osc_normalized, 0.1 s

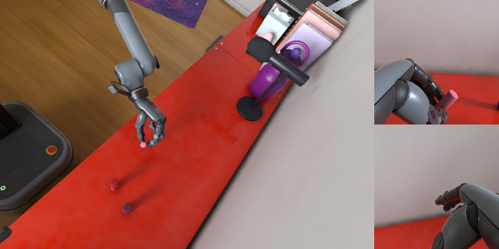R 577 -99 938, 24 72 -65, 95 -32 -1, 96, tips 17 -13 122, 29 106 124, 6 107 125, -18 107 121. L 546 280 744, 41 -58 -70, -91 -33 -26, 12, tips 16 -28 124, 24 -57 125, 6 -56 125, -13 -42 57. Camera 673 22 1411, -9 51 -86, 77 58 26

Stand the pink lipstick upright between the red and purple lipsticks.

[0.000, -0.001, 0.000, 0.000, 0.000, 0.000, -1.00, 0.000, 0.000, 0.000, 0.000, 0.000, 0.000, 0.000, 0.000, 0.000, 0.000, 0.000, 0.000, 0.001, -0.037, 0.003, -0.102, -0.019, 0.050, 0.99, 0.000, 0.000, 0.000, 0.000, 0.000, 0.000, 0.000, 0.000, 0.000, 0.000, 0.000, 0.000]
